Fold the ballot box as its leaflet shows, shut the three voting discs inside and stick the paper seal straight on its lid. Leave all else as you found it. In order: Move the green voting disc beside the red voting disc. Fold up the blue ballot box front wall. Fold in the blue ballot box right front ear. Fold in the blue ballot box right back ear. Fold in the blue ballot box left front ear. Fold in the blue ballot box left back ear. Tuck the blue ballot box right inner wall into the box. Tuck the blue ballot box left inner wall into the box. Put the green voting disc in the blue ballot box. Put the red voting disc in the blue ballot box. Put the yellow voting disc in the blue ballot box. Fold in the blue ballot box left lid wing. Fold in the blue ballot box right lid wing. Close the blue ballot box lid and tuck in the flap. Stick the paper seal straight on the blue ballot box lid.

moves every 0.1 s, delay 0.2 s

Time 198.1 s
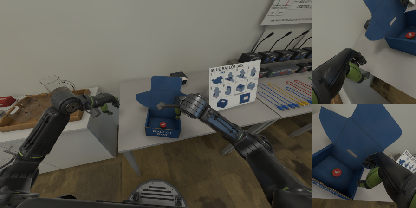C547 R535608336503599512503488599054t515512624i521581625m504582626r488582622l472583609e595601286 L449609339509598517454519413031t515476624i521430625m504429625r487429622l472427609e394605259 E503546

R550477498506510497500e530486485
R550477498506511497500e529486483
R549477498506511498500e528486481
R549477498507510498500e527485478
R549478498507510497500e526485477
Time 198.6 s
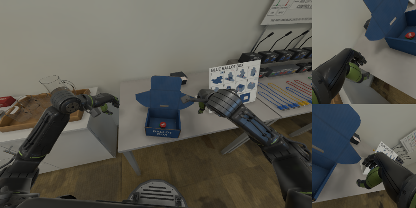C547 R564595336512597523523475594054t515512624i521581625m504582626r488582622l472583609e614592277 L449609339509598517454519413031t515476624i521430625m504429625r487429622l472427609e394605259 E503546

R549477498506511497500e525484477
R549477498506511497500
R549477498506510497500
R549478498506510497500
R548477499507511498500
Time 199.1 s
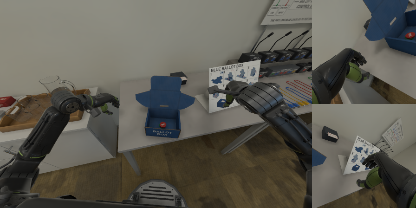C547 R591583336522593531539463584054t515512624i521581625m504582626r488582622l472583609e628583264 L448609339509598517454519413031t515476624i521430625m504429625r487429622l472427609e394605259 E503546

R548477499507511498500
R548477498507510497500
R548477498506510497500e513479475
R548477499506511497500
R548477499507511497500
